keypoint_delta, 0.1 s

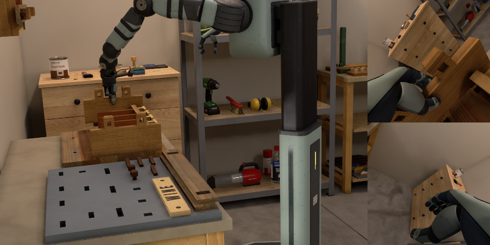R 103 266 2549, -1 100 0, -93 -1 37, 50, tips 13 8 105, 18 71 106, 3 71 105, -10 72 102. L -307 410 2169, 1 100 0, 21 0 -98, 14, tips 12 -26 104, 20 -53 105, 5 -52 105, -9 -36 47. Base. Camera 540, -1 23 97, 100 5 0

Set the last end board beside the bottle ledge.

R500500500t500500500i500500500m500499500 L500504499497499514503499487t502479492i499509497m500511495r500500500 B500500500
